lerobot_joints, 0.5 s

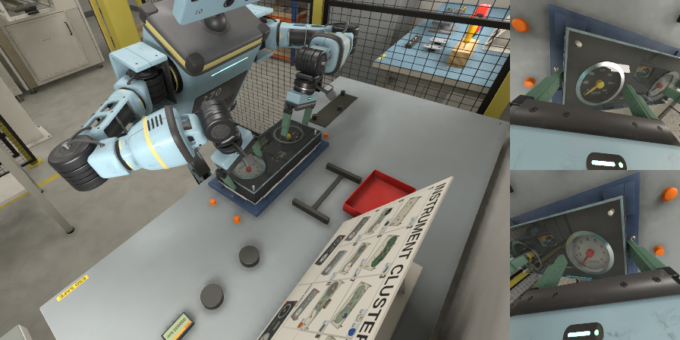R joints 114 64 -74 122 -78 83 -122, 433 -227 63, 0 33 -95, 0 -95 -33, 110. L joints 120 28 -82 114 93 -78 86, 433 12 61, 0 -32 -95, 0 -95 32, 110. Torso joints 345. Base. Camera 848 -611 596, -51 51 -69, 75 65 -6
{"right_j1.pos": 113.6, "right_j2.pos": 63.5, "right_j3.pos": -74.3, "right_j4.pos": 122.1, "right_j5.pos": -78.2, "right_j6.pos": 83.0, "right_j7.pos": -121.7, "right_grip.pos": 100, "left_j1.pos": 119.7, "left_j2.pos": 27.9, "left_j3.pos": -82.2, "left_j4.pos": 114.1, "left_j5.pos": 92.6, "left_j6.pos": -78.2, "left_j7.pos": 86.1, "left_grip.pos": 100, "t1.pos": 345.3, "forward.pos": 0.0, "left.pos": 0.0, "turn_left.pos": 0.0}

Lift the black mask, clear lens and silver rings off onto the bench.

{"right_j1.pos": 120.3, "right_j2.pos": 61.3, "right_j3.pos": -72.3, "right_j4.pos": 120.5, "right_j5.pos": -71.8, "right_j6.pos": 87.1, "right_j7.pos": -119.2, "right_grip.pos": 100, "left_j1.pos": 124.9, "left_j2.pos": 26.3, "left_j3.pos": -78.5, "left_j4.pos": 111.8, "left_j5.pos": 99.1, "left_j6.pos": -80.6, "left_j7.pos": 86.4, "left_grip.pos": 100, "t1.pos": 344.7, "forward.pos": 0.0, "left.pos": 0.0, "turn_left.pos": 0.0}
